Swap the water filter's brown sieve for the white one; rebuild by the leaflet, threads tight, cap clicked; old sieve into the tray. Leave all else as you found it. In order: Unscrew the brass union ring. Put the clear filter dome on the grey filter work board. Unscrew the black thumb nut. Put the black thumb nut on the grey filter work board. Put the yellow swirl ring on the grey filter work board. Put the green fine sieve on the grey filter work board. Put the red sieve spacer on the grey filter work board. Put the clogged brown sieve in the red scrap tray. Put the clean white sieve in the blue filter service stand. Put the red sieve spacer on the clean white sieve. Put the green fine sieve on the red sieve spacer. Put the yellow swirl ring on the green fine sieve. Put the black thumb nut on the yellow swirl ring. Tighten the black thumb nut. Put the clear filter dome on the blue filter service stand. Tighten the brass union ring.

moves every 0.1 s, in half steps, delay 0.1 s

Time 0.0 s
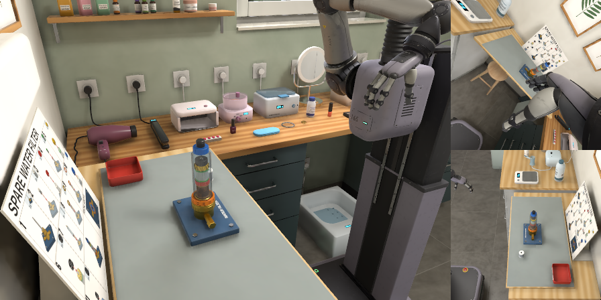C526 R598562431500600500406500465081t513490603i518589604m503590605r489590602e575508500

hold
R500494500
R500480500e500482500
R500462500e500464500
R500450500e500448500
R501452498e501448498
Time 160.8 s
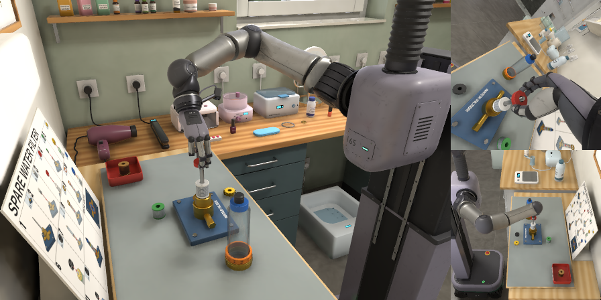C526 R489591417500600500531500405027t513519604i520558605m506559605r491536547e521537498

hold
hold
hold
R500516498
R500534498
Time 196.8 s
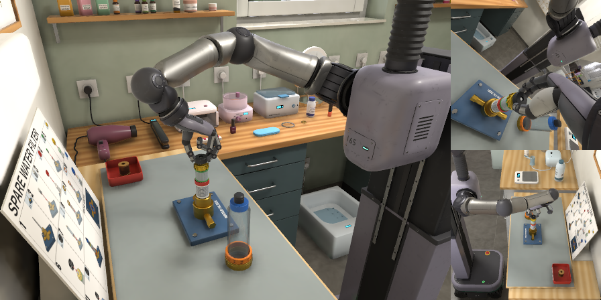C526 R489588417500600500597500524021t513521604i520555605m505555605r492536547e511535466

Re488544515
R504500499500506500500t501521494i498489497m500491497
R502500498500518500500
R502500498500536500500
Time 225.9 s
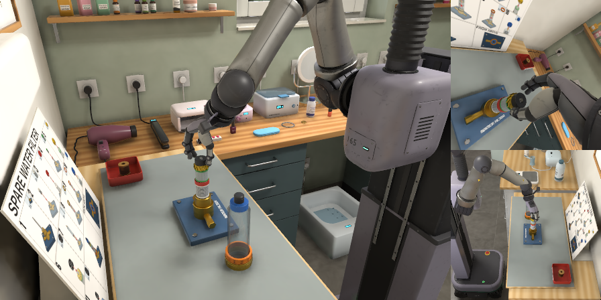C526 R488589418500600500419500559041t512512605i520566605m505566605r492535554e551497443

R506500497500346500500e487490629
R506500497500356500500
R504500499498370500500
R502500498498380500500
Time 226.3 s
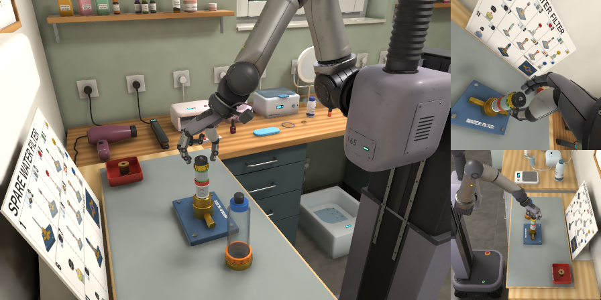C526 R488589418501600501402501482041t512512605i520566605m505566605r492534555e551495461

R500500498498386500500
R500500498500388502500e404658695
R500500500500386502500
R499498504498380502500
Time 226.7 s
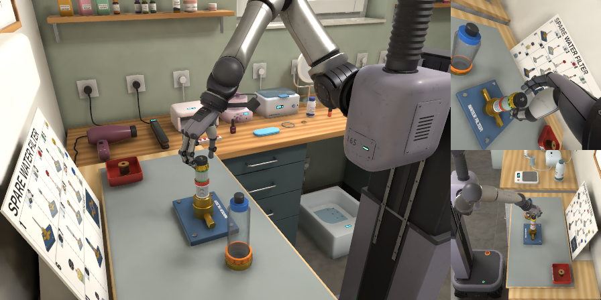C526 R489589417501600501436501423041t512512605i520566605m505566605r492534555e534515495

R499496504498372500500
R499496504498362500500
R500496502498352500500
R500498498496346499500
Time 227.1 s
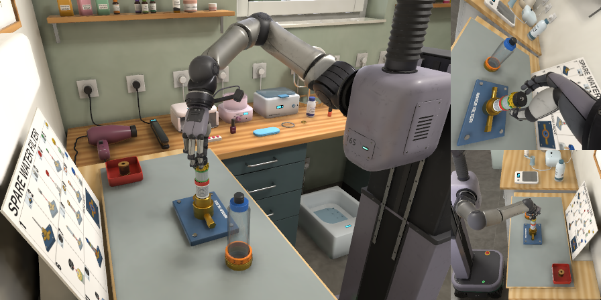C526 R489589418501600502488502401042t512512605i520566605m505566605r492534555e527531502

R503498496494342499500
R503498494494342497500
R504498497496342497500e444520386
R504498497498342498500
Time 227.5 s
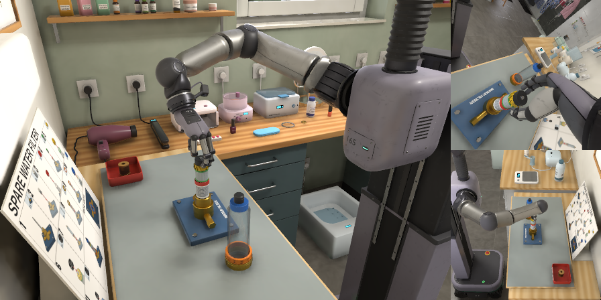C526 R488589418499600501564502423042t512512605i520566605m505566605r492534555e517536490

R504498497498346498500
R504498497500364500500
R502498498500390500500
R502498500502428500500
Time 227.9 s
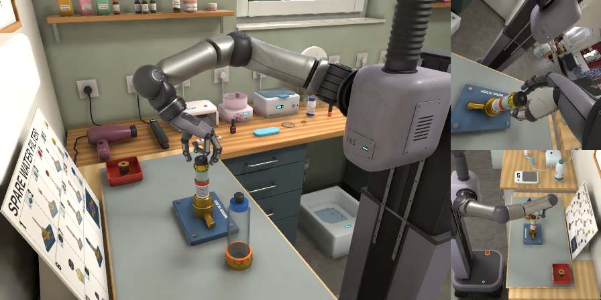C526 R488589417500600499600500492042t512512605i520566605m505566605r492534555e511539473

R502498500502460500500
hold
hold
hold
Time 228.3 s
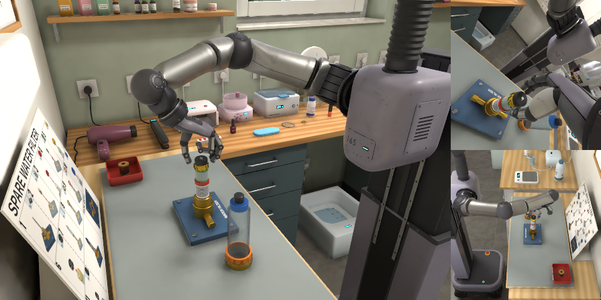C526 R488589418500600500597500524042t512512605i520566605m505566605r492534555e510538467

hold
R502498500500502500500t500505500i500496500m500495500
R502498500502506500500t500512500i500488500m500488500
R502498500502510500500t500512500i500488500m500488500
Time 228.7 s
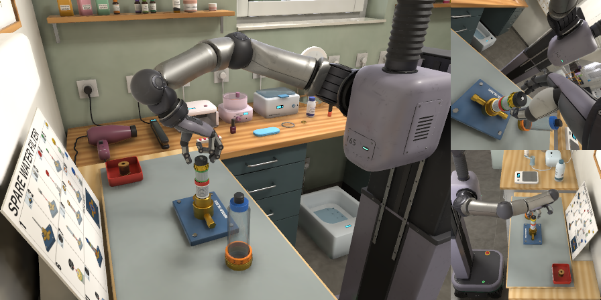C526 R488589418500600500597500524038t512514605i520565605m505564606r492534555e510538467

R502498498500516502500t500506500i500494500m500497500
R502498498500534502500t501505498i500499499m500498498
R502498498500556500500t502513496i499495498m500494497r500500498
R502498498500590500500t502520493i499491497m500490495e508504562
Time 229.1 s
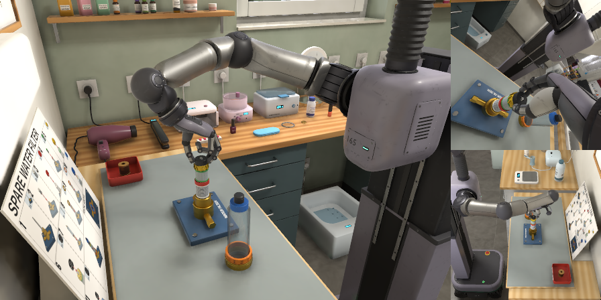C526 R488589418499600500599500513024t512521604i520558605m505558605r492534555e510538468

R502498498500618500500t502518494m500490496r500500498
R502496498500640500500t502519494i499489497m500488496r500500498
R502496500500652500500r500500498
R502496498498656500500r500500498
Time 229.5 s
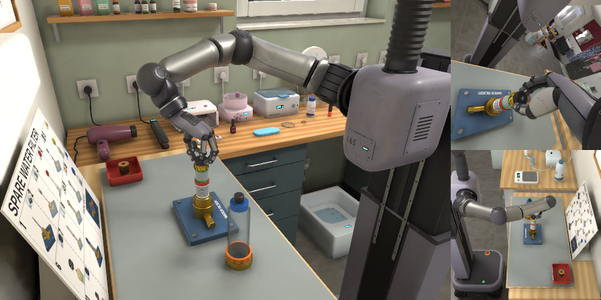C526 R488589418499600501589501455022t512523604i521557605m506557605r492534552e512538479

R502498498498658500500r500500498e561488615
R502498498498658500500
R500498498498656500500t503519494m499489496r500500498
R500496498496650501500
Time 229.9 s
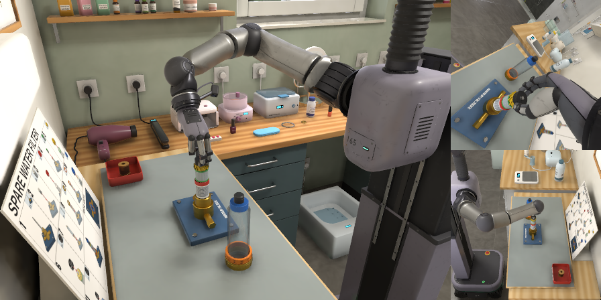C526 R488589418500600503526502404022t512523604i521557605m506557605r492534550e520536496

R503498496496642501500r500500498
R503498496496632501500
R503498496496624501500
R500496498498620502500r500501499e598324339
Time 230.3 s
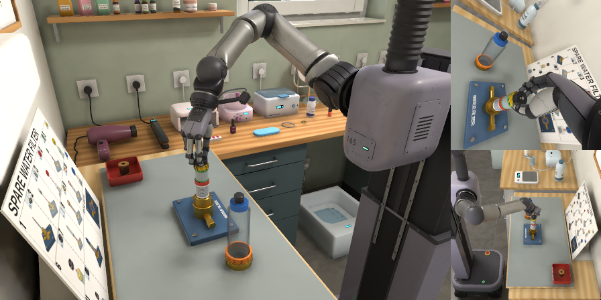C526 R489589417501600501447501415022t513522604i521556605m505556605r492534548e533517496

R500496500498618502500
R500496502498618500500
R500496502500622502500
R498498502500634502500r499501499e576468318
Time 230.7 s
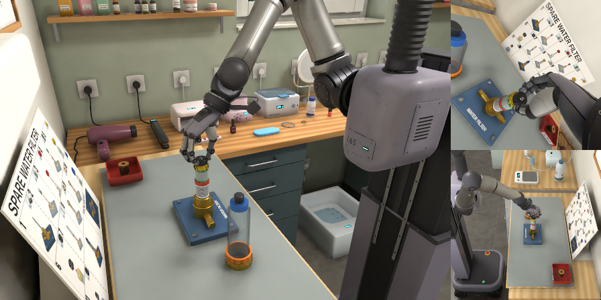C526 R489589417502600500408502462022t512522604i521556605m505556605r492535547e550495466

R498498502502644502500
R500498500500652502500
R500498500500650502500e498526395
R502498498502632500500m500492497e480528423
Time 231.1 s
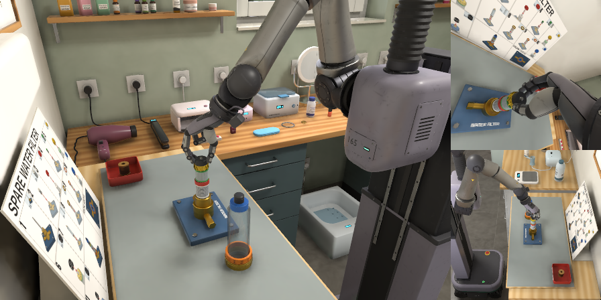C526 R488589418501600499404501527022t513521604i521555605m505555605r491536547e555495448

R502498498502604500500
R502498498502566500500e475518473
R502498500t504522493i498492498m499492497
R502498500500514500500
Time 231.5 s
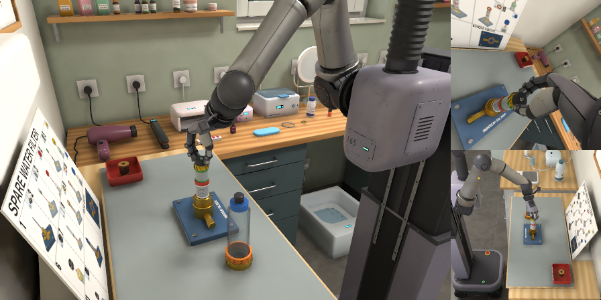C526 R488589417500600500431500572022t511521604i521555605m506556605r491536546e553499438

hold
hold
hold
R502498502500508498500t506525491i498490496m500489495
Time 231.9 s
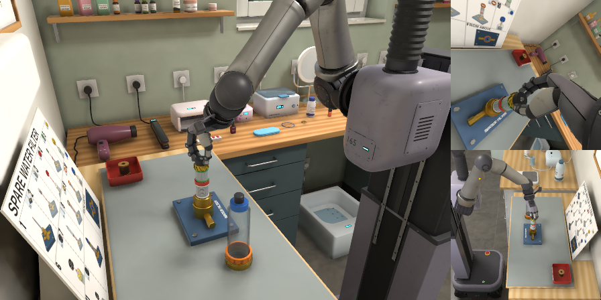C526 R488589417500600500434500575022t511521604i520555605m505556605r491536546e551499437

R502498502500518498500t506527490i498489496m500488495
R502498502500530500500t506529489i498487496m499485495e483510494
R502498500500540500500e474514499
R502498500500546500500
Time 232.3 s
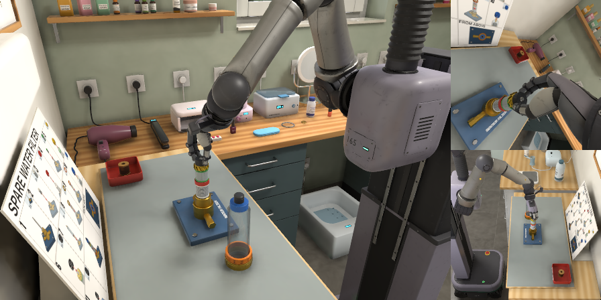C526 R488589417500600500441500581021t513522604i520555605m505556605r491536546e551500437

R502498500500548500500
R504498501500548500500
R504498501500548500500
R504498501500548500500e478518487
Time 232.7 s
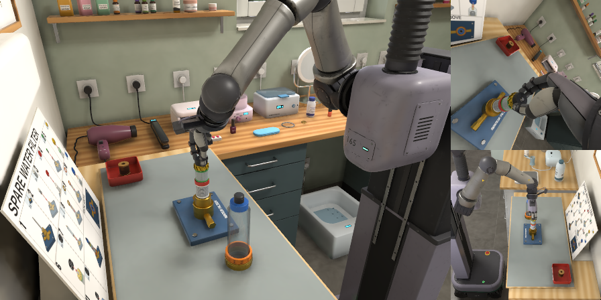C526 R488589417500600500463500593021t513522604i520555605m504555606r491536546e547503435

R504498501500548500500
R504498501500548500500
R504498501500548500500
R504498501500550500500
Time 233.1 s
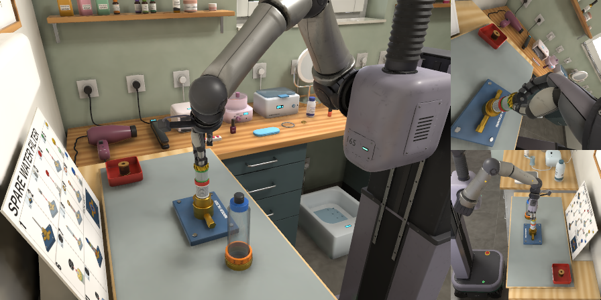C526 R488589417500600500487500599021t512522604i520555605m504556606r491536546e544505433

R504498501500548500500
R504498501500538500500
R504498501500490500500
hold
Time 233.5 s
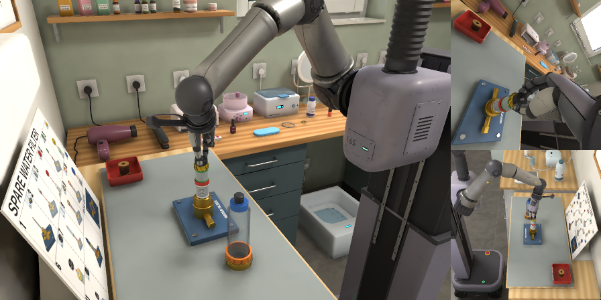C526 R488589418500600500510500599021t511522604i520554605m504556606r491536546e541508431

hold
hold
hold
R502498500500508500500
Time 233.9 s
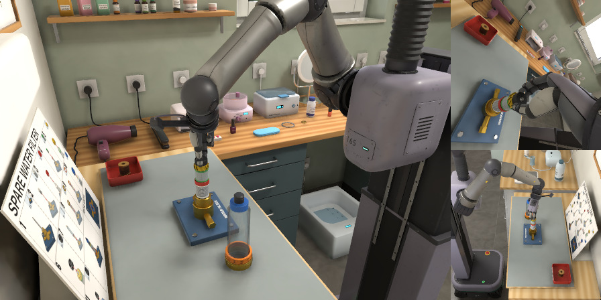C526 R488589418500600500499500600021t513521605i520555605m504555606r491536546e542507431

R502498500500518500500
R502498500500526500500
R502498498500530500500e482512498
R504498499500532500500
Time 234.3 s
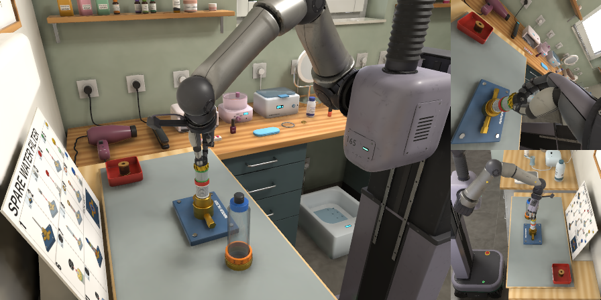C526 R488589418500600500508500600021t512522604i520554605m504556606r491536546e541508431

R504498499500534502500t506530488m500485493
R504498499500530502500
R504498499500524500500
R504498499500518500500
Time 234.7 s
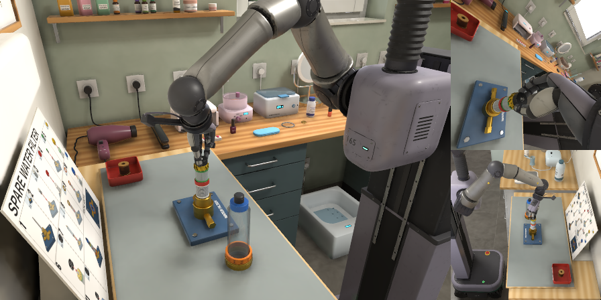C526 R488589418499600500524500597021t509522604i520554605m505556606r491536546e539510430

R504498501500514500500
R504498501500514500500t510529489
R504498499500512500500
R504498499500510500500
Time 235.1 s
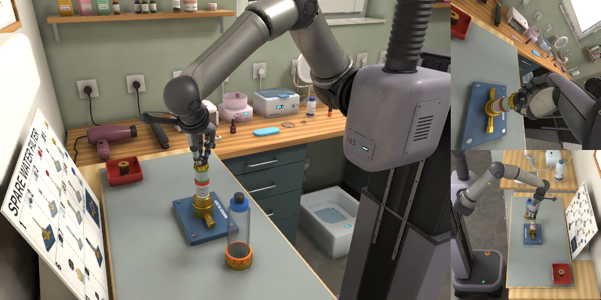C526 R488589418500600500531500595020t508522604i520554605m505556606r491536546e538511430

Rt511529488m500484492
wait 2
Rt509523493i498490497m499487495
Rt503508499i499497499m499495499
Rt500499500i500501500m500501500
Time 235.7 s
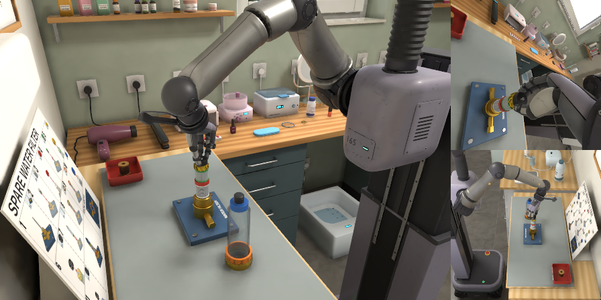C526 R488589418500600500534500594021t509522604i521554605m505557606r491536546e537511430

Rt500498500i500502500m500502500
Rt501497500i500503500m500503500
R502498500t501496500i500504500m500504500
Rt502489500i500513500m500511500r500499504
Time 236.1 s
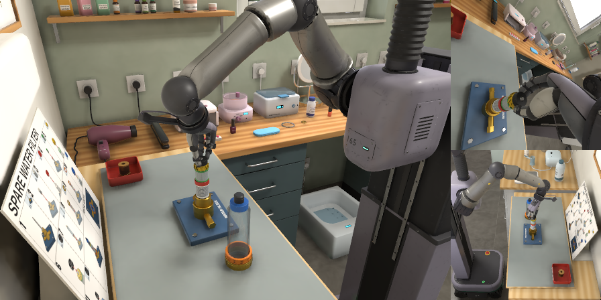C526 R488589417500600500534500594027t509519604i521557605m505559606r491536546e537511430

Rt502483500i499520500m500517499r501498505
Rt503484500m500515499r501498506
Rt502490500r500499505
Rr500500504
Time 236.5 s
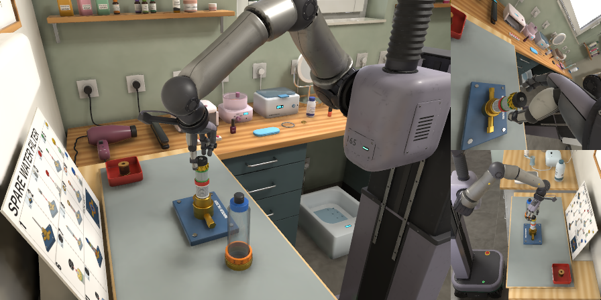C526 R488589418500600500534500594062t512502605i520577605m505577605r492534553e537511430

hold
hold
R502496498
R502492498
R502478498
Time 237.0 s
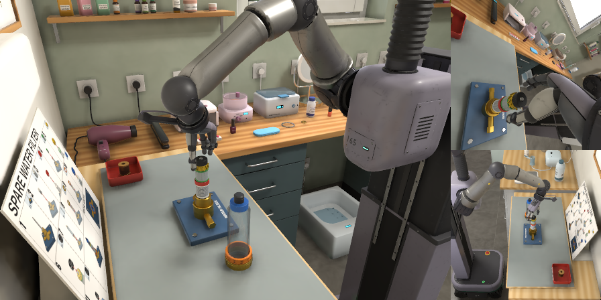C526 R488589418500600500534500594064t512501605i520578605m505577605r492534555e537511430

R502464500
R502456500
R502456500
hold
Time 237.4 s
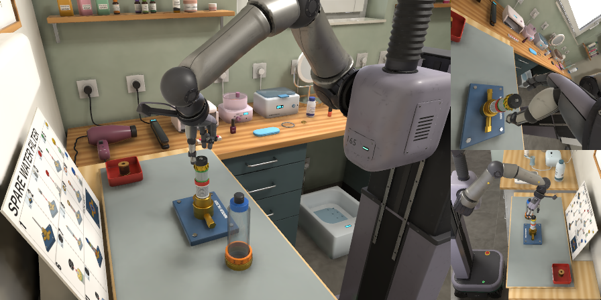C526 R488583418500600500534500594064t512501605i520578605m505577605r492534555e539509431

R502482498
hold
hold
R502498500
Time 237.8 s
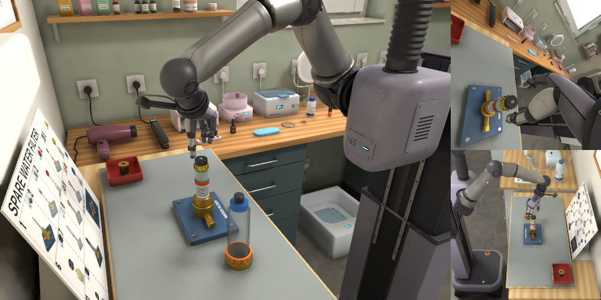C526 R488581417500600500534500594064t512501605i520578605m505577605r492534555e540509431

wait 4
R498502498498496500500
R493504493494486499500
R485510488488476500500
R478514483484462502500
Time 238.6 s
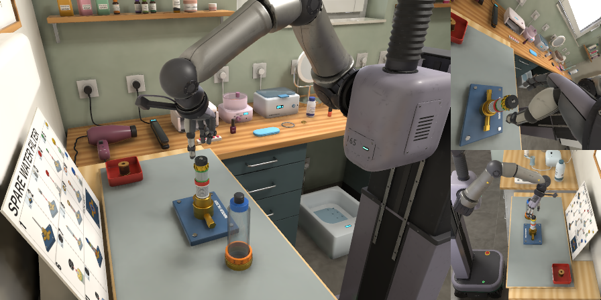C526 R488582417500600498531502595064t512501605i520578605m505577605r492534555e540509431

R471518478480448501500
R466518469475434503500
R459520460473420505500e504490517
R456518452471406506500e506488517
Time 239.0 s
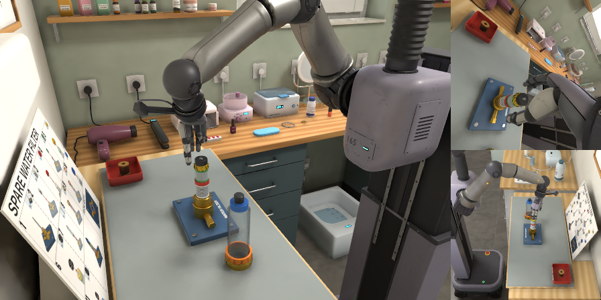C526 R483585413501599488504512599064t512501605i520578605m505577605r492534555e539508433

R456514440472390510500e508488517
R459508430476376513500e507486521
R462500418479364519500e507484523
R470492409482352526500e507484525
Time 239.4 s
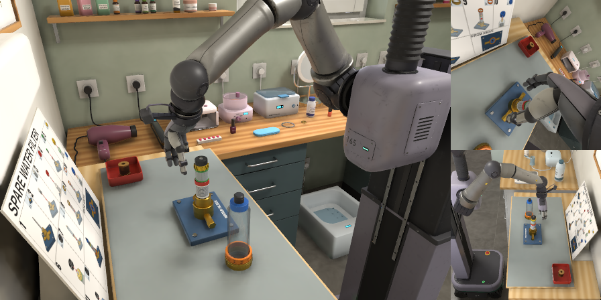C526 R476587404508597476450525583064t512501605i520578605m505577605r492534555e540506436

R481482399487344535500e508482527
R494472392492336545500e508482529
R511460386496334558500e510482530
R526446382495338570500e512482530
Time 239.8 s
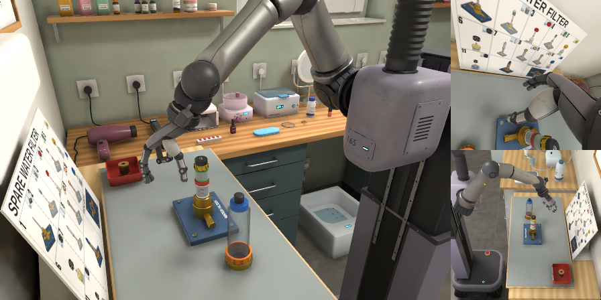C526 R473585389511597478402514517064t512501605i520578605m505577605r492534555e541504440

R542432380490350579500
R550424383483364581500
R553430392484376577500e517492494
R555448406487384567500e508502483
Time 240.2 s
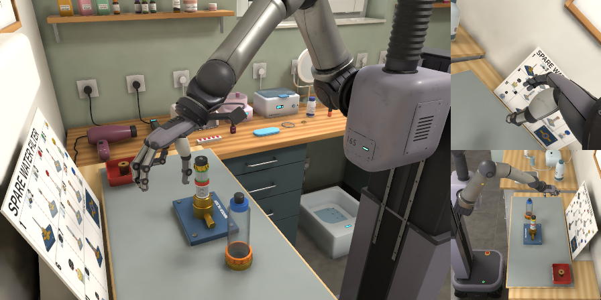C526 R477575371489596474422476443064t512501605i520578605m505578605r492534555e543501443

R565474424495388554500e504508472
R578500446505390541500e498512471
R591520468514392530500e495512473
R598534493521394521500e495512475
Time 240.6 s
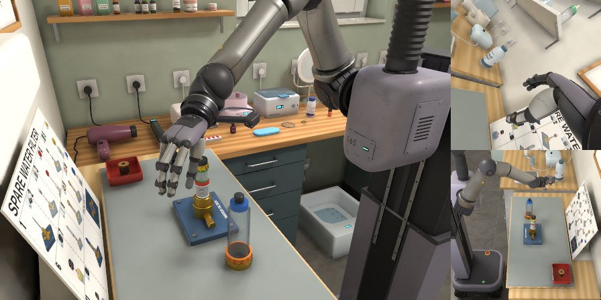C526 R488571358481590461484458411064t512501605i520578605m505578605r492534555e544502439

R599546517529400512500e495514475
R594552539534408504500e495514477
R581552555538418499500e497512479
R568546565539430495500e498510482
